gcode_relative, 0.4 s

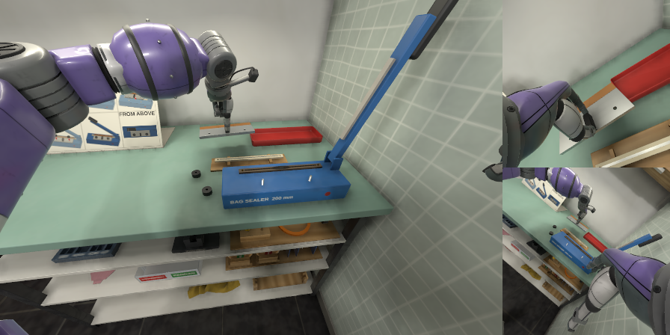R 338 -152 261, 0 0 -100, 80 60 0, 96, tips 15 -12 123, 21 106 124, 4 106 125, -13 107 122. L 671 302 114, -1 0 -100, -83 -55 1, 14, tips 15 -28 124, 15 -67 125, 7 -45 63, -10 -43 56. Base. Head 22 37. Camera 214 32 339, 74 30 -61, 37 -93 0

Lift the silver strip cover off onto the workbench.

T2 G91 G1 X16.0 Y27.7 Z-58.8 A-0.1 B0.0 C0.8 S0.0
